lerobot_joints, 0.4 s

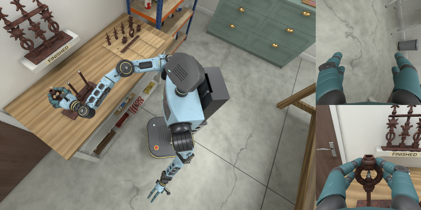R joints 103 -7 -122 52 33 -84 -164, 727 -90 1075, 82 -57 -3, -57 -82 1, 23, tips 18 -18 130, 19 21 131, -19 39 131, -19 -37 131. L joints -19 4 29 48 59 12 129, 196 517 426, 41 59 -70, 69 30 66, 112, tips 19 66 131, 19 -66 131, -19 -66 131, -19 66 131. Torso joints 620. Base. Camera 259 367 1827, -11 -42 -90, -99 11 7
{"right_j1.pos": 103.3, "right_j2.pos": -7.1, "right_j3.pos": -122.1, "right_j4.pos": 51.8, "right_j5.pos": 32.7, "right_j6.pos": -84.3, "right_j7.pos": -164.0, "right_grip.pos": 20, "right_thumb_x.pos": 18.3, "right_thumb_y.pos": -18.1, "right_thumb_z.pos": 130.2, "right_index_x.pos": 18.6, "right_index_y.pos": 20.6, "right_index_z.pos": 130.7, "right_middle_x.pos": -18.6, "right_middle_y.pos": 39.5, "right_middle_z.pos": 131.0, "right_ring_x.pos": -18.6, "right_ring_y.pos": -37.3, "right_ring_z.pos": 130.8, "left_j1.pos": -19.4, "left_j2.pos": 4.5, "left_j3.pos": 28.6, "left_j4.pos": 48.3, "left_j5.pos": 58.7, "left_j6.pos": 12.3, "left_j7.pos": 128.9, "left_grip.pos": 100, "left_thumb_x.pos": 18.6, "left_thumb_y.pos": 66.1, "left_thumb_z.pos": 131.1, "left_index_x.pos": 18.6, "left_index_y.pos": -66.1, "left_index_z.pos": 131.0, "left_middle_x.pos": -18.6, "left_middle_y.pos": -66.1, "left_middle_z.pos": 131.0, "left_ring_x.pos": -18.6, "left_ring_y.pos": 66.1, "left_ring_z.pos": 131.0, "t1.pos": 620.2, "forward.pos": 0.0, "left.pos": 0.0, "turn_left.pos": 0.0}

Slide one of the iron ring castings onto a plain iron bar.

{"right_j1.pos": 94.7, "right_j2.pos": -9.4, "right_j3.pos": -125.1, "right_j4.pos": 47.4, "right_j5.pos": 28.8, "right_j6.pos": -83.6, "right_j7.pos": -158.4, "right_grip.pos": 7, "right_thumb_x.pos": 18.6, "right_thumb_y.pos": 6.5, "right_thumb_z.pos": 118.7, "right_index_x.pos": 18.6, "right_index_y.pos": -19.1, "right_index_z.pos": 107.7, "right_middle_x.pos": -18.6, "right_middle_y.pos": -4.4, "right_middle_z.pos": 116.1, "right_ring_x.pos": -18.6, "right_ring_y.pos": 4.7, "right_ring_z.pos": 115.8, "left_j1.pos": -19.4, "left_j2.pos": 4.5, "left_j3.pos": 28.5, "left_j4.pos": 48.3, "left_j5.pos": 58.7, "left_j6.pos": 12.4, "left_j7.pos": 129.0, "left_grip.pos": 100, "left_thumb_x.pos": 18.6, "left_thumb_y.pos": 66.1, "left_thumb_z.pos": 131.0, "left_index_x.pos": 18.6, "left_index_y.pos": -66.2, "left_index_z.pos": 131.0, "left_middle_x.pos": -18.6, "left_middle_y.pos": -66.2, "left_middle_z.pos": 131.0, "left_ring_x.pos": -18.6, "left_ring_y.pos": 66.2, "left_ring_z.pos": 131.0, "t1.pos": 620.3, "forward.pos": 0.0, "left.pos": 0.1, "turn_left.pos": 0.0}
